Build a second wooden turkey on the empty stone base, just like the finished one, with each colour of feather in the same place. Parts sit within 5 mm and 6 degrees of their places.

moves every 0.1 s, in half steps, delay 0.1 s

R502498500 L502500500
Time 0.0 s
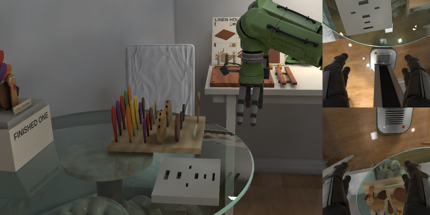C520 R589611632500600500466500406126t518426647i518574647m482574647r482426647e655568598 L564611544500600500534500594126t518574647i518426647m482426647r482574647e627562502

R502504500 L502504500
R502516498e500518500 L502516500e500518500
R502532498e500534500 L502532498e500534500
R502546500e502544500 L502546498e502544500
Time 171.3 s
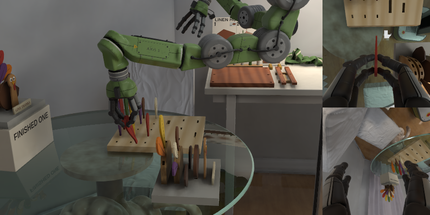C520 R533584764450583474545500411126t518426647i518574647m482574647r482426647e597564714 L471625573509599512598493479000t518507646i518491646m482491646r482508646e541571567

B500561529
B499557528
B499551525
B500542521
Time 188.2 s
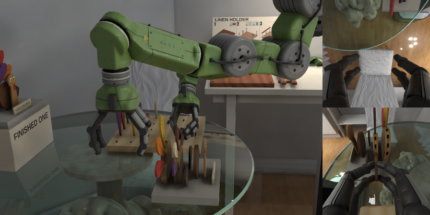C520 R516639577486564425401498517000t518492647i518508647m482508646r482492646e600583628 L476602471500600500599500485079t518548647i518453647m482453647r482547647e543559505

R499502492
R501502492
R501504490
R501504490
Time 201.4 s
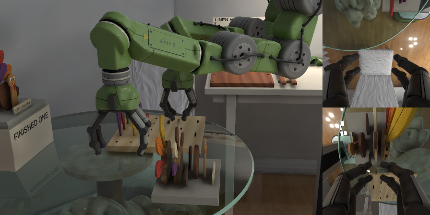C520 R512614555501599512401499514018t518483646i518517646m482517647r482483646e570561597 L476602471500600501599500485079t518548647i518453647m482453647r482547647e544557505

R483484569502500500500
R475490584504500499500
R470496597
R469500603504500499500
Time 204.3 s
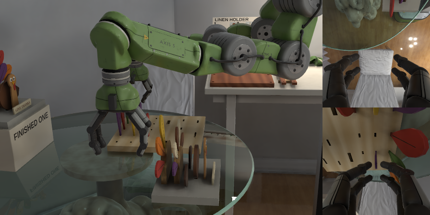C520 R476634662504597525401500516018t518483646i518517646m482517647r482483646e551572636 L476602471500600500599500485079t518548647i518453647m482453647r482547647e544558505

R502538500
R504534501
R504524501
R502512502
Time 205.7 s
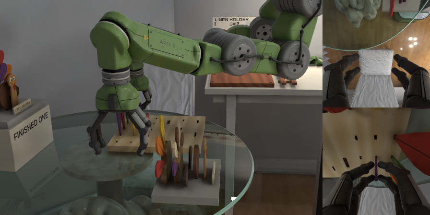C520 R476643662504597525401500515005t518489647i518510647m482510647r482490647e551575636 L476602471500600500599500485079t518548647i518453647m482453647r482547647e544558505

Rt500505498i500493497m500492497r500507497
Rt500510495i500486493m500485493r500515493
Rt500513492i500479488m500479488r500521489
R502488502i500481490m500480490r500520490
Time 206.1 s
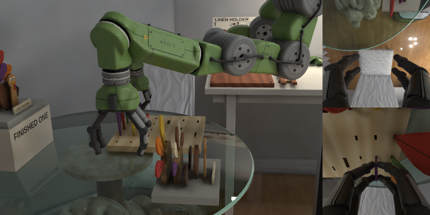C520 R476643662504597525401500515001t518491647i518509647m482509647r482491647e551575636 L476602471500600500599500485079t518548647i518453647m482453647r482547647e544558505

R502472502m500481490
R504456497
R507444491
R515436476496500501500
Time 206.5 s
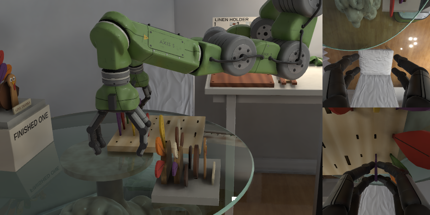C520 R476638662504597525401500515000t518492646i518508646m482508646r482491646e551574636 L476602471500600500599500485079t518548647i518453647m482453647r482547647e544558505

R524432454492500501500
R532432437486500502500
R538434424478500503500
R543438416474500501500
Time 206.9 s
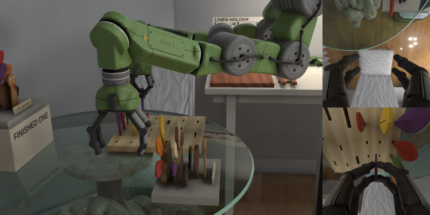C520 R480626654503598522401499515000t518492646i518508646m482508646r482491646e556570633 L476602471500600500599500485079t518548647i518453647m482453647r482547647e544558505

R545446411474500501500
R545456409472500502500
R548462405472500502500e540498485 Le498498500
R548470403472500502500
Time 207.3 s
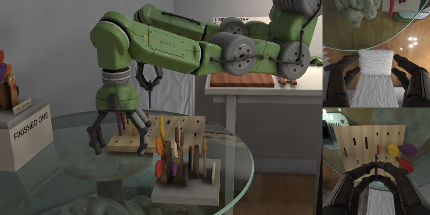C520 R489613633499600502401499515000t518492646i518508646m482508646r482491646e566565630 L476602471500600501599500485079t518548647i518453647m482453647r482547647e543558505

R549478401472500502500
R549486399472500504500
R551494398472500504500
R549504399472500502500
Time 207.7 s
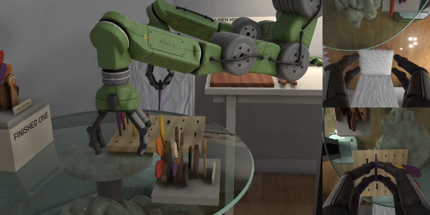C520 R499608612496598483401499515000t518492646i518508646m482508646r482491646e576566626 L476602471500600500599500485079t518548647i518453647m482453647r482547647e543558505

R549514399472500502500
R545526401472500502500
R544536405474500503500
R537544414480500503500
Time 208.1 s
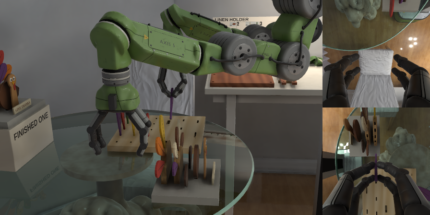C520 R509610590494594465401499515000t518492646i518508646m482508646r482491646e586573625 L476602471500600500599500485079t518548647i518453647m482453647r482547647e543558505

R529546430486498502500
R517542447
R507536465496500501500
R501522480
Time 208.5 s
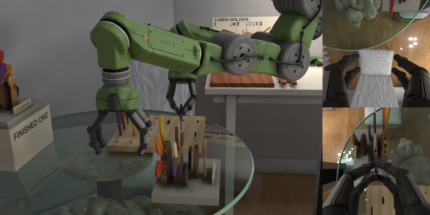C520 R515618575493590456401499514000t518492646i518508646m482508646r482491646e592579624 L477602471500600500599500485079t518548647i518453647m482453647r482547647e543558505

R501510494
hold
hold
hold
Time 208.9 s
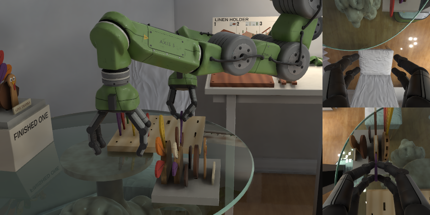C520 R515622571493589456401500514000t518492646i518508646m482508646r482491646e592580623 L476602471500600500599500485079t518548647i518453647m482453647r482547647e543558505

R502500500
R499504496
R499506494
R501506494
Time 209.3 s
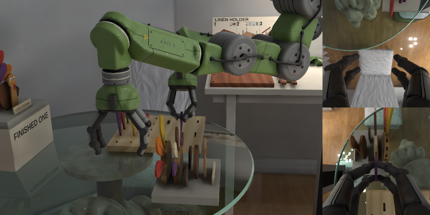C520 R515623571493589455401499515000t518492646i518508646m482508646r482491646e591580623 L476602471500600500599500485079t518548647i518453647m482453647r482547647e543558505

R503508494
R501508494
R501506496
R501506496e494508497
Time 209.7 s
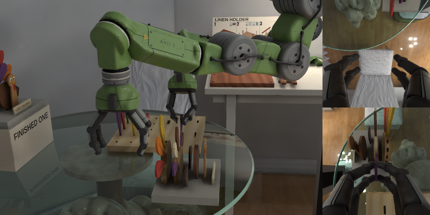C520 R514625569493589455401500515000t518492646i518508646m482508646r482491646e591581622 L476602471500600500599500485079t518548647i518453647m482453647r482547647e543558505

R501506494e494510497 Le498500498
R501506494
R501506494
R501508494
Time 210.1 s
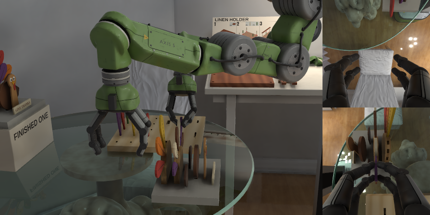C520 R514626567493589455401500515000t518492646i518508646m482508646r482491646e590583622 L476602471500600500599500485079t518548647i518453647m482453647r482547647e543558505

R501508494
R501506494
R501506494
R501508494
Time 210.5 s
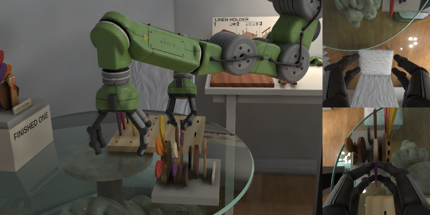C520 R514628566493589455401500515000t518492646i518508646m482508646r482491646e590583622 L476602471500600500599500485079t518548647i518453647m482453647r482547647e543558505

R501506496
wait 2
Rt500509496i500486493m500486493r500515492
R502500502t500503499i500495498m500495498r500505498
Rt500499500i500501500m500501500r500499500
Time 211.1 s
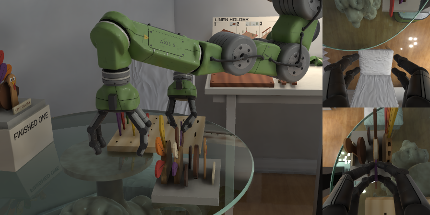C520 R514629565493589455401499515001t518491646i518508646m482508646r482492646e590583621 L476602471500600500599500485079t518548647i518453647m482453647r482547647e543558505

Rt500499500i500501500m500501500r500499500
Rt500498500i500501500m500501500r500498500
Rt500498500i500502500m500502500r500498500
R502498502t500494500i500506500m500506500r500494500
R503496504t500494500i500507500m500507500r500494500
R504484514m500506500r500495500
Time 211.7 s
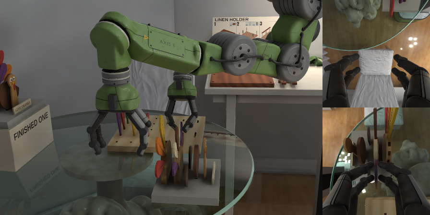C520 R514629565493589455401500514009t518487647i518512646m482512647r482487646e590584621 L476602471500600500599500485079t518548647i518453647m482453647r482547647e543558505

R505472524
R506464533t500499500
R505460542i500501500
R495468553502500498500
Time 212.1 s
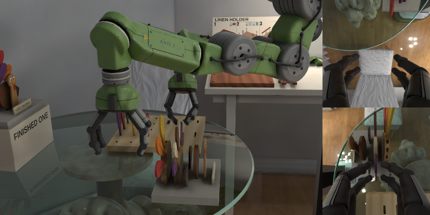C520 R514624569493589455401499515019t518483647i518517647m482518647r482483647e591582623 L476602471500600501599500485079t518548647i518453647m482453647r482547647e543558505

R480478565504500497500
R468486579510500497500
R461488590518498496500
R456490597522498495500
